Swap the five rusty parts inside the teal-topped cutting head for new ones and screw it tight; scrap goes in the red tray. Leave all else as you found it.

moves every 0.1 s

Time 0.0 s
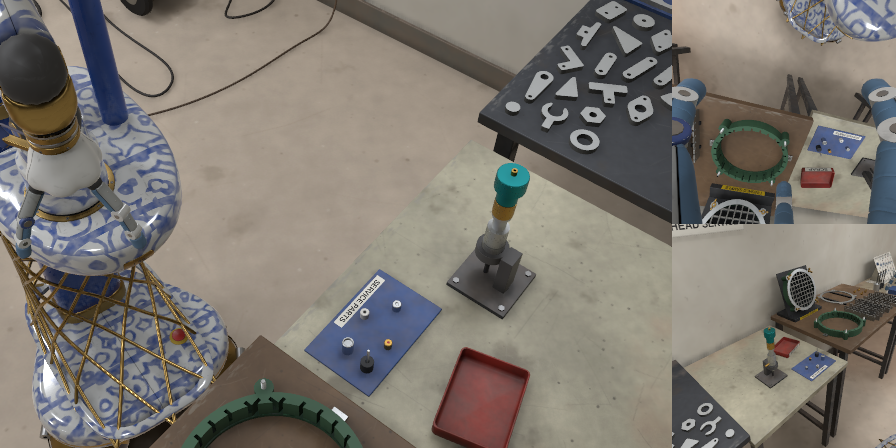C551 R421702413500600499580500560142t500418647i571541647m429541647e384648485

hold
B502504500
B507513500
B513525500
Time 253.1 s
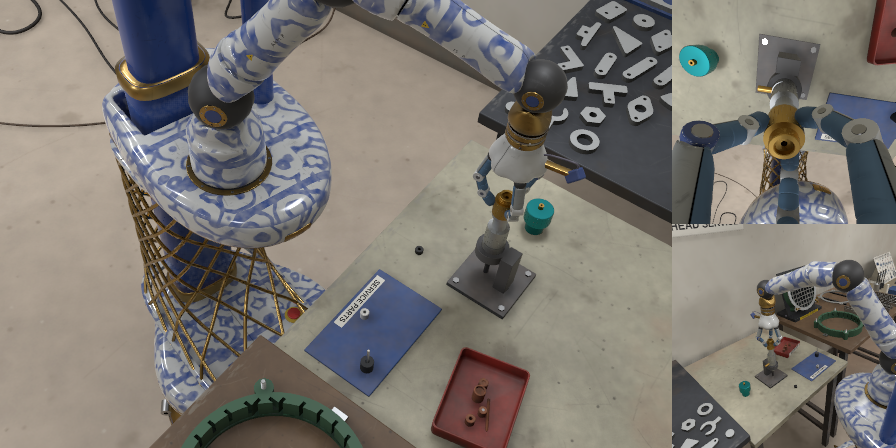C551 R574747463500600500414500449032t500476646i523507646m484517645e503664495

R500500500500500500500t500498500i501501500m499501500
Rt500498500i501501500m498500500
R500498500500501500500t500496500i503502500m497501500
R500489500m497501500
R500479499t500499500i503503500m497501500
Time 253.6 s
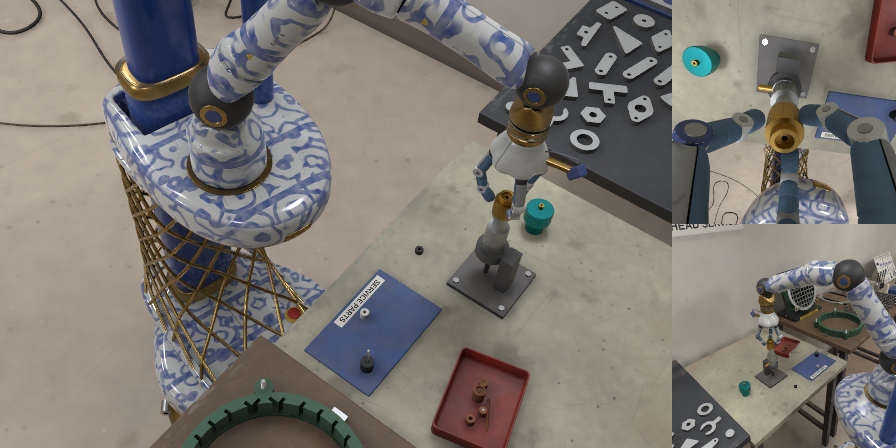C551 R574745463500600500414500450038t500472646i526509646m481518645e503663495

R499471499500499500500t500499500i501504500m495499500
R497469498500498500500i500504500m495498501
R489476495500496500500i499504500m495497501
R480487492500495500500t500499501
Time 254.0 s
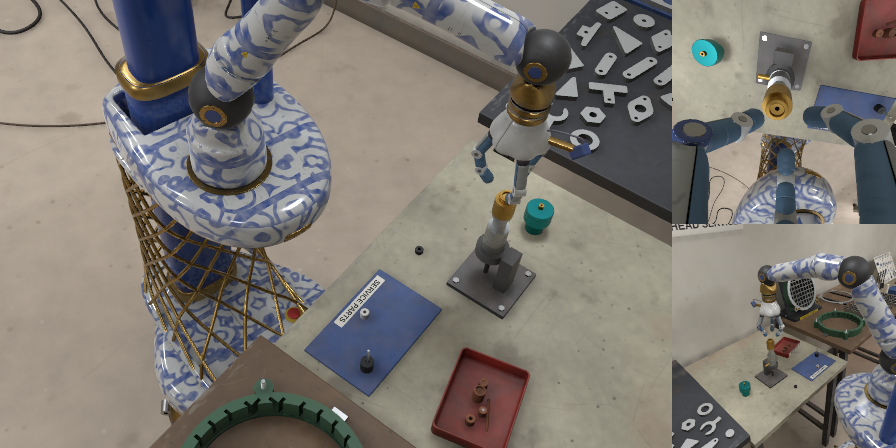C551 R571733461500600499416500446042t500471646i526514646m476516646e499661495

R469500488501495500500
R461511484500495500500
R457519482500494500500
R456524482500494501500
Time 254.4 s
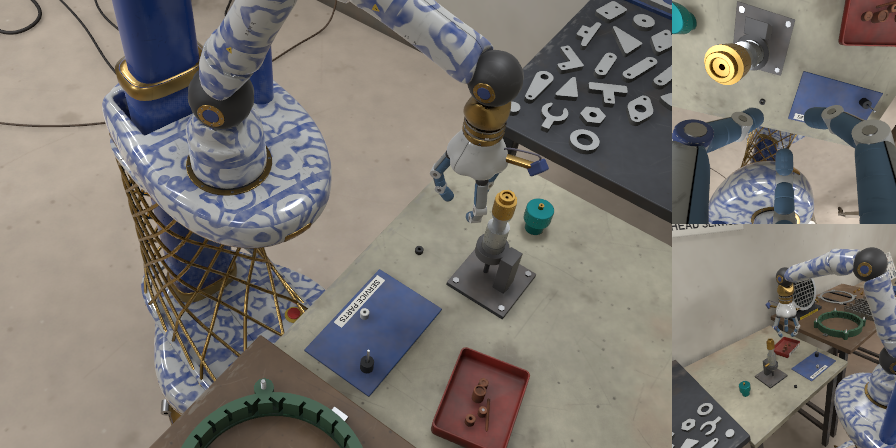C551 R554739454501600500421501439043t500470647i526514646m475515646e488655495

R456528482500495501500
R457530482500495500500
R458532483500495500500
R461534484500495500500
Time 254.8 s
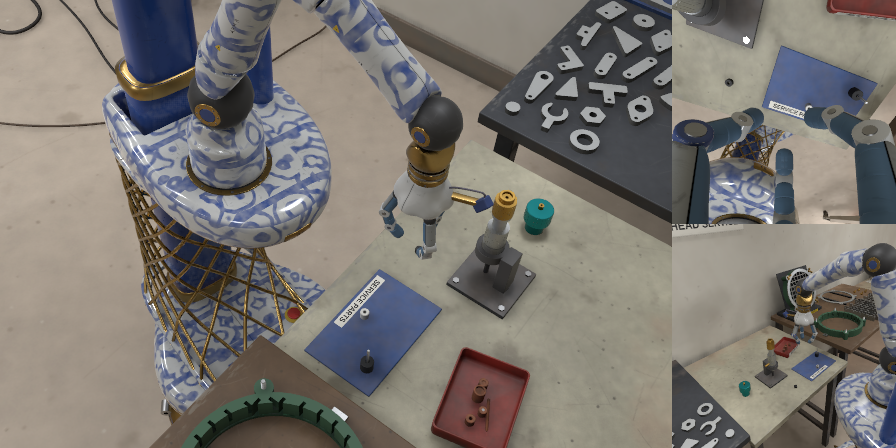C551 R535753446500600500426501433043t500470647i526514646m475515646e481653493

R464537485500495500500
R466539486499495501500
R470542488499495501500
R476543491500495500500
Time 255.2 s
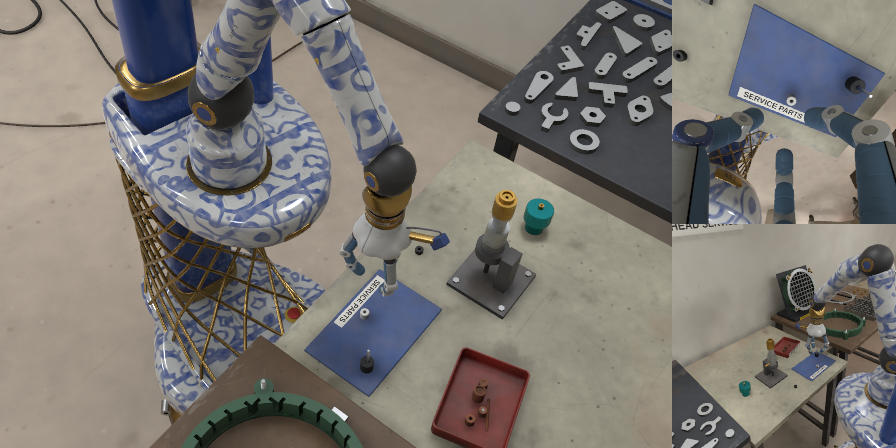C551 R522771440500600500431500427043t500470647i526514646m475515646e482654488

R484540493500495500500
R490534496500495500500
R495526498499495500500
R497519500499495500500
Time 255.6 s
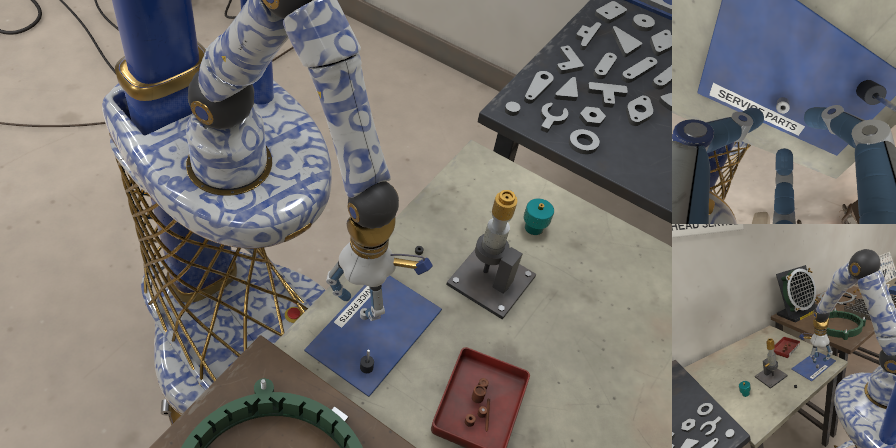C551 R518785439500600500437500422043t500470647i526514646m475515646e488659481

R500510500
hold
R500499500
hold
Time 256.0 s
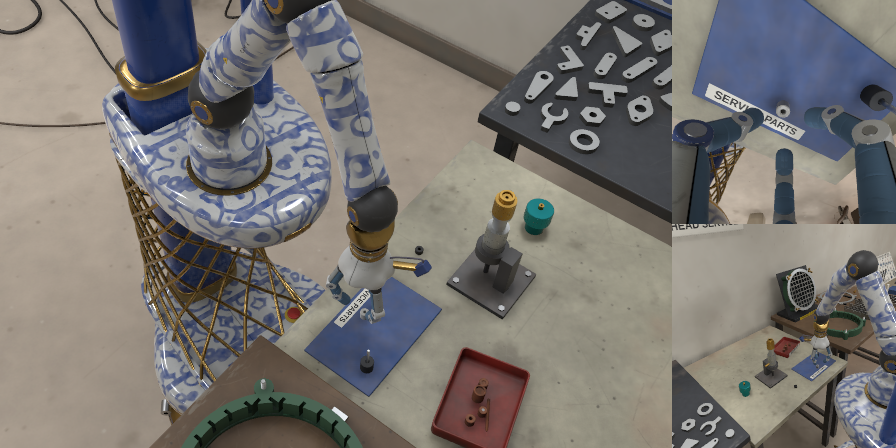C551 R518787439500600500438500421043t500470647i526514646m475515646e490660480

hold
hold
R502505500
R504510500
R503514500
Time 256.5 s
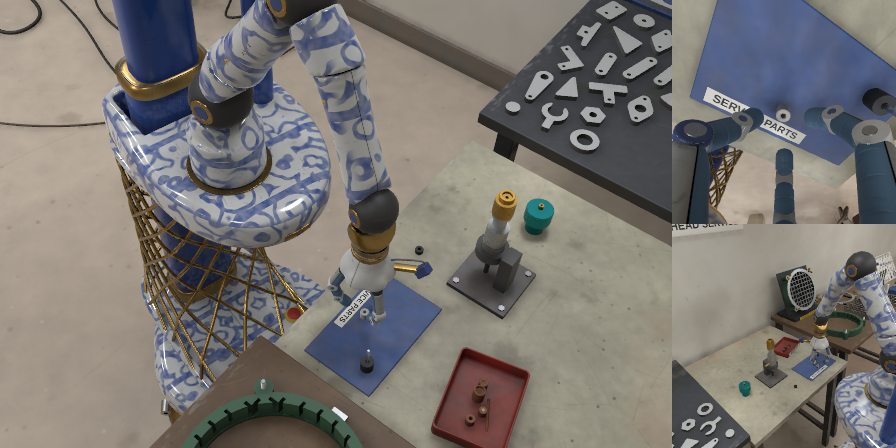C551 R519789439500600500438500421043t500470647i526514646m475515646e491661479

R501516501
R501514501
R500510500
R500505500
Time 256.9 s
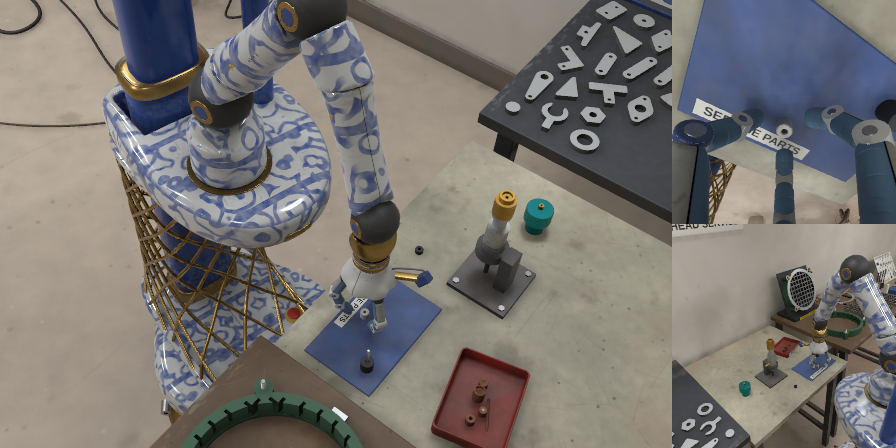C551 R519795439500600500438500421043t500470647i526514646m475515646e495664475

hold
R500500500
hold
Rt500504500i498499500m502498500
Rt500506500i496498500m504497500
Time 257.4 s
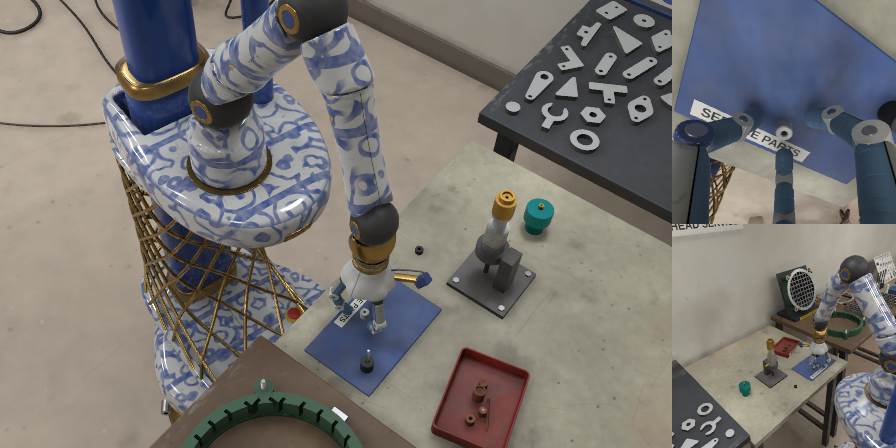C551 R519796439500600500438500421041t500472647i525514646m475514646e495664475

R500500500t500506500
Rt500506500i496498500m504498500
Rt500506500i496498500m504498500
Rt500506500i496498500m504498500
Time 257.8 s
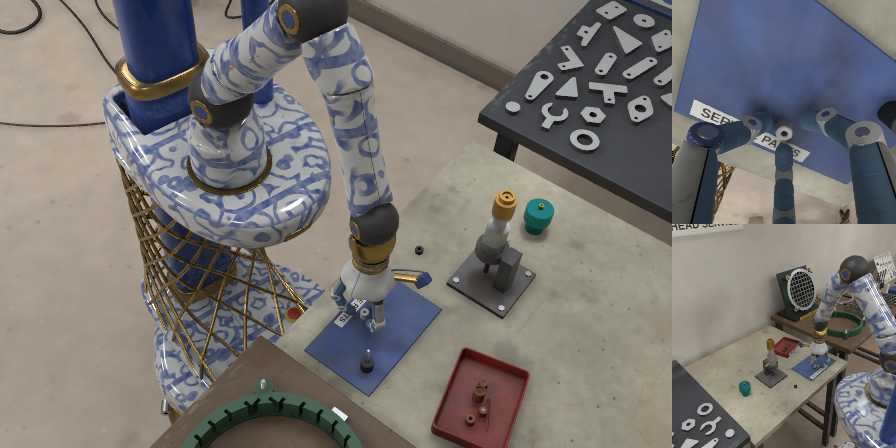C551 R519796439500600500438500421029t500480647i521512646m480512646e495664475

Rt500506500i496498500m504498500
Rt500506500i496498500m504498500
Rt500506500i496498500m504498500
Rt500506500i496498500m504497500
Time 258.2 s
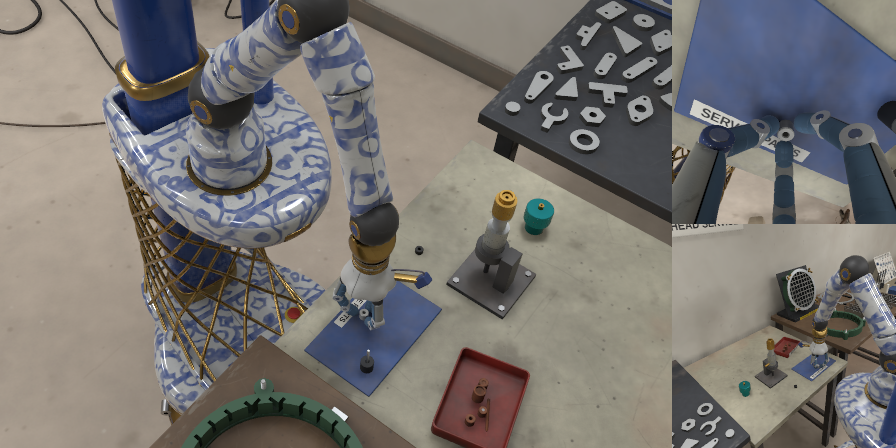C551 R519796439500600500438500421017t500487647i516509646m484509647e495664475

Rt500506499i496498500m504497500
Rt500506499i496498500m504497500
Rt500501499i499499499m501499499
Rt500504498i494496497m506497497
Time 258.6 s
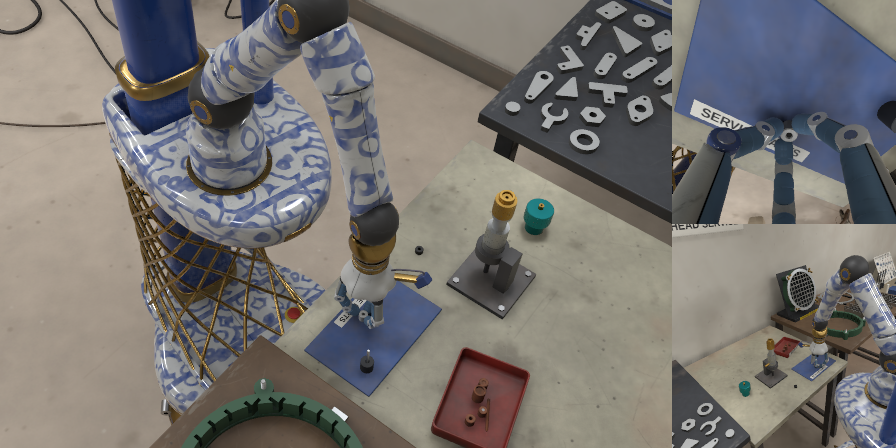C551 R519796439500600500438500421012t500490647i515509647m486508647e495664475

Rt500508495i489493493m511494493
Rt500511494i486492492m514493492
R500499499
R500491499500499500500i486494493
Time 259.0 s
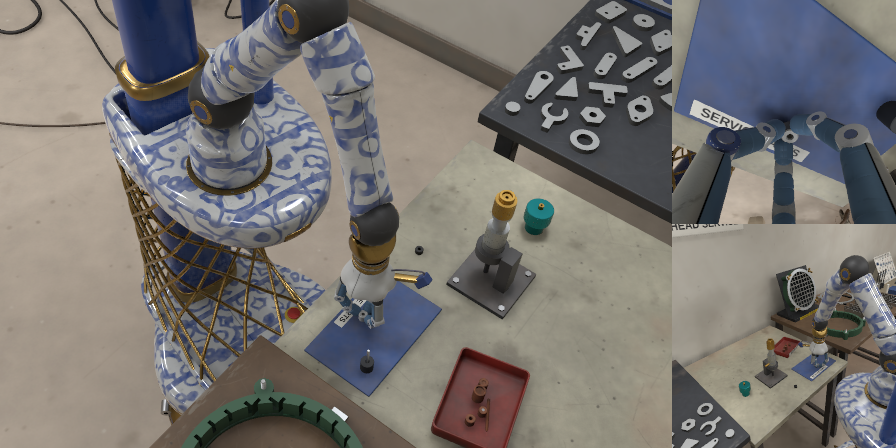C551 R519795439500600500438500421009t500493645i514507646m487507646e495664475

R500482500500497500500t500508496
R503471502500495500500
R508461503500492500500
R514455506501491500500
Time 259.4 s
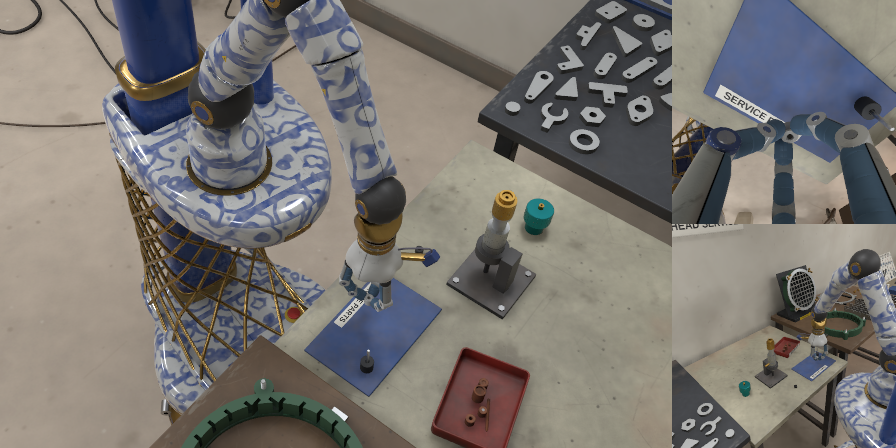C551 R521781440500600500446500416009t500493645i514507646m487507646e489659482

R520454508501491500500
R526455510500491500500
R531457512500491500500
R535460514500491500500
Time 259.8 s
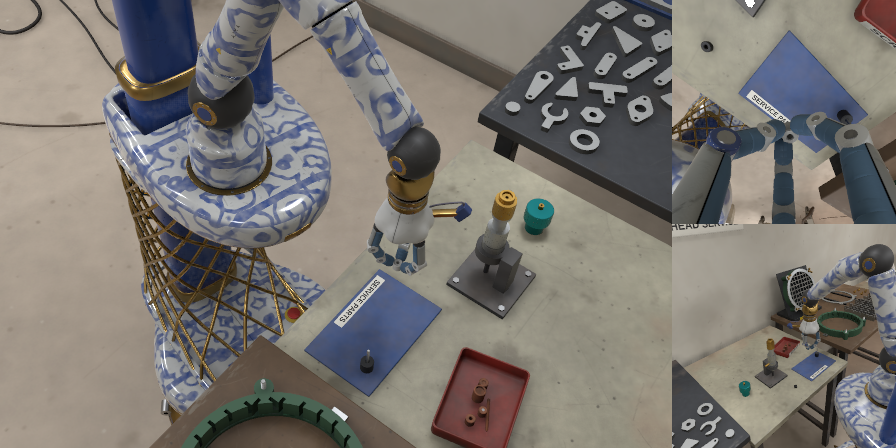C551 R533761445500600499458500409009t500493645i514507646m487507646e482654489

R537463515501491500500
R539466516501491501500
R541468516500492500500i486494493m514495493
R542469517500492500500
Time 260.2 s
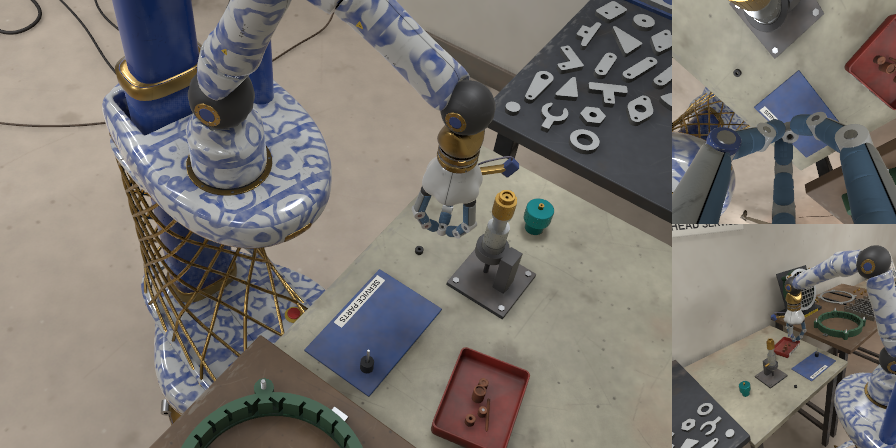C551 R550746452500600499470499405009t500493645i514507646m487507646e485654492

R542471517501491500500
R541475516501491500500
R539478515500491499500
R533484514500491499500i485495493
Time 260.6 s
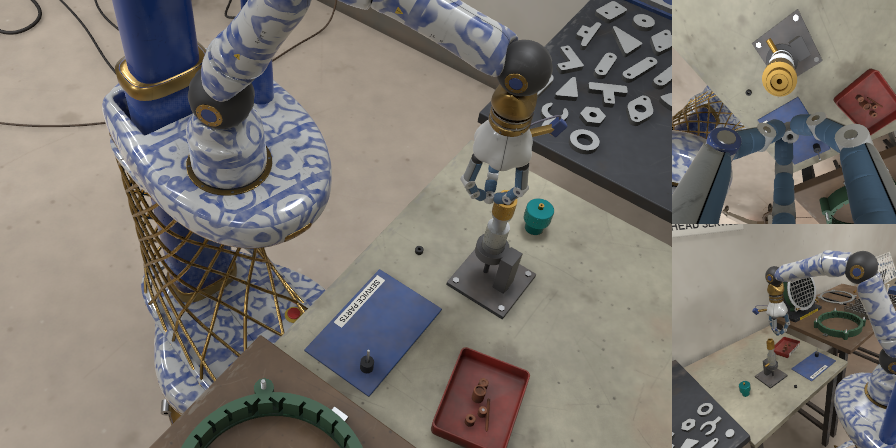C551 R567735459500600499484499401009t500493645i514507646m488507646e493658492

R527492511501491500500
R519502507501491500500
R511508504500492499500
R504506502500495499500
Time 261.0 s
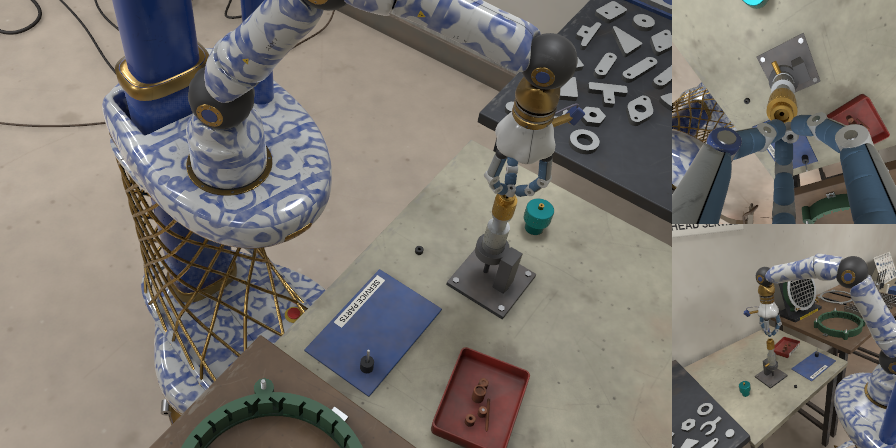C551 R574736462500600500496500400009t500493645i514508646m487507646e499662491

R501502501
Rt500506497i485494492m515495493
hold
hold
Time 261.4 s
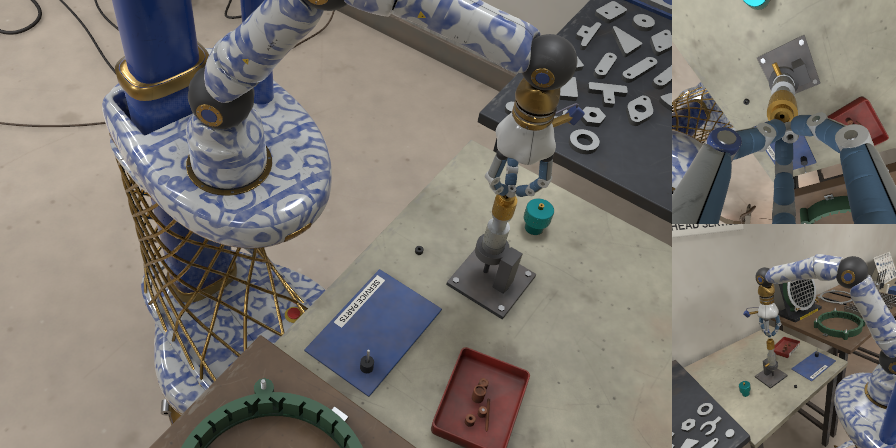C551 R575736462500600500497500400009t500493645i514508646m487507646e500662491

R500502504
R499506508
R499508507
R500507502
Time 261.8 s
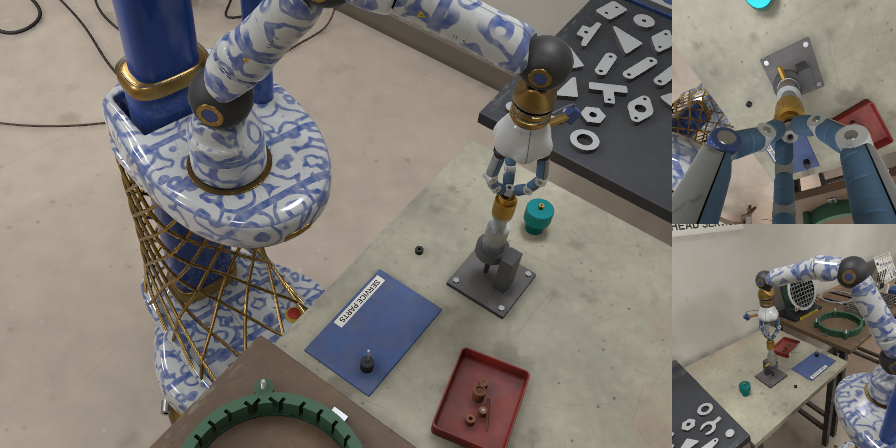C551 R574738465500600500496500400009t500493645i514508646m487507646e499662492

R500506500
R500505500
R500503500i484494492m516495492
hold
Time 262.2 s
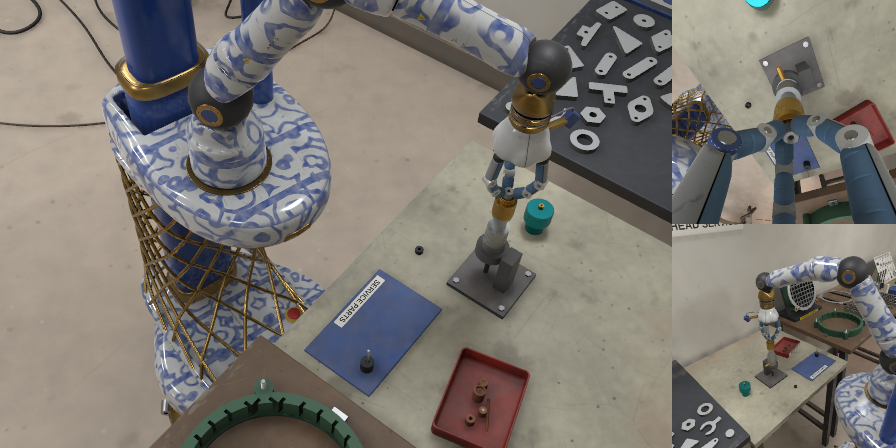C551 R574740464500600500496500400009t500494645i513508646m487508646e500662492

hold
R500500500
hold
Rt500505498i485495492m515496492
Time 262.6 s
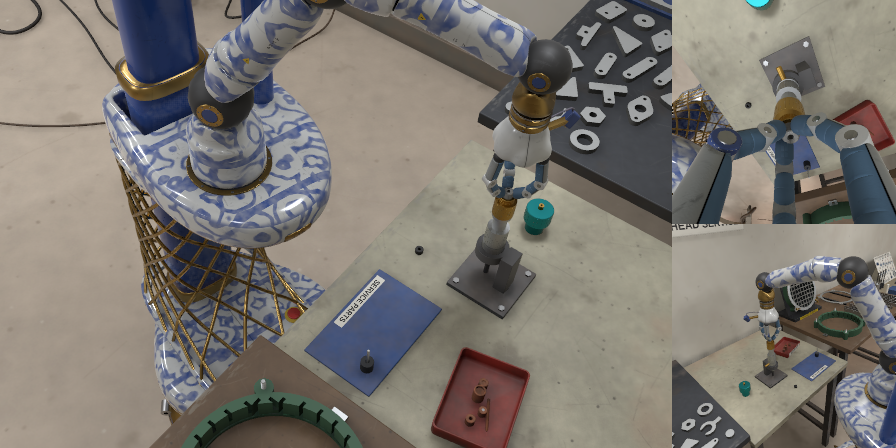C551 R574740464500600500496500400009t500493645i514508646m487508646e500662492

hold
Rt500503499i490497496m510497496
R500501500t500501499i498499499m502499499
R500501500500499500500t500499499i501500500m499500500
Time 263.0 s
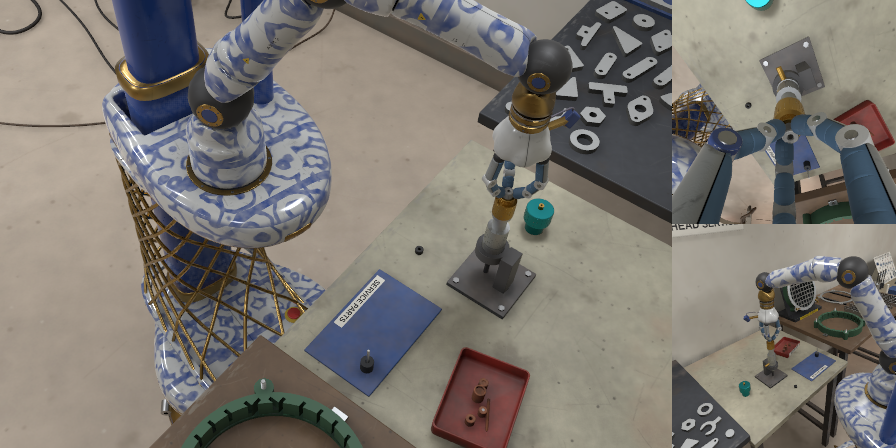C551 R574740464500600500497500400010t500493646i514508646m487508646e500662492

Rt500499499i501501500m499501500
Rt500498500i502501500m498501500
Rt500498500i502502500m498502500
R500498500500501500500t500489500i507505500m493504500
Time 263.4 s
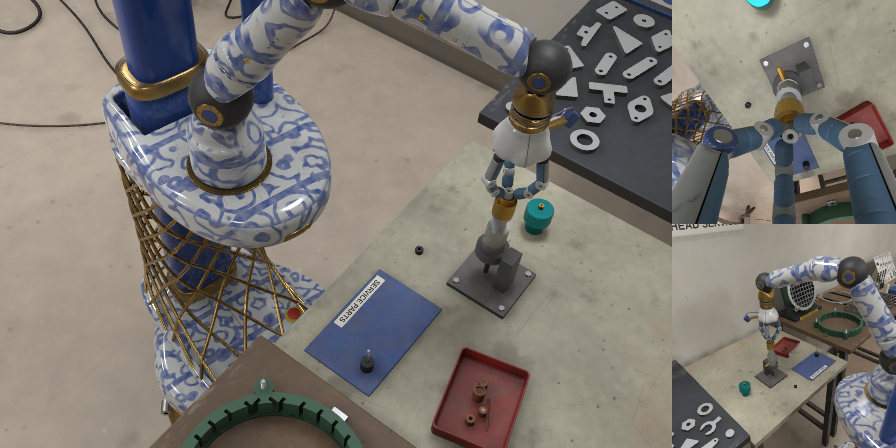C551 R574740464500600500497500400015t500490646i516510646m485509646e500662492

R500489500t500488501i509505500m490506501
R498482501500497500500t500489501i506503501m493504501
R493482503500491500500i502500501m498501501
R486488505500486500500i498499500m502499500
